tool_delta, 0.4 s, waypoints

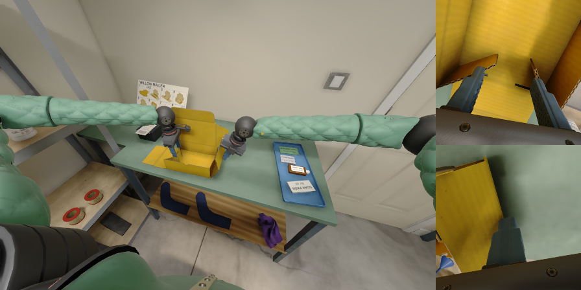R 35 526 499, -37 93 9, 90 38 -23, 0. L -219 535 558, 5 100 2, -13 3 -99, 58. Base. Head 17 41. Camera 1451, 0 67 75, 100 0 0

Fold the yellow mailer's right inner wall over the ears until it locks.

R500492501497500499501 L499501508499500500501 B500500500
